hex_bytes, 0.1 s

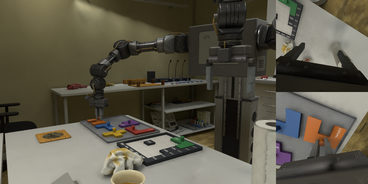R -239 338 1360, 0 100 0, -89 0 46, 16. L 270 81 684, 0 100 0, 70 0 -71, 110. Camera 1122, 0 13 99, 100 2 0

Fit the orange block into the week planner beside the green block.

8047F47738027FE7F0FF8800800800800800800000
